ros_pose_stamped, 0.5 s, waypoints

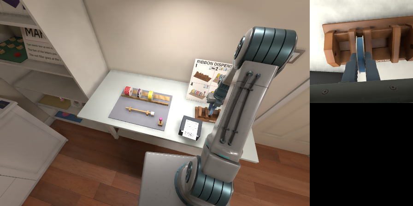R 496 -161 894, 0 0 -100, -9 -100 0, 12. Base. Camera -3 158 1568, 60 6 -80, 10 -99 0
pose: {position: {x: 0.4964, y: -0.1607, z: 0.8941}, orientation: {x: 0.999, y: -0.047, z: -0.001, w: 0.001}}
gripper: {position: 0.0118}
base: {forward: 0.0000, left: 0.0000, turn_left: 0.000}

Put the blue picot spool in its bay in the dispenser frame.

pose: {position: {x: 0.4959, y: -0.1605, z: 0.8782}, orientation: {x: 0.999, y: -0.047, z: 0.000, w: 0.001}}
gripper: {position: 0.0000}
base: {forward: -0.0001, left: 0.0000, turn_left: 0.000}
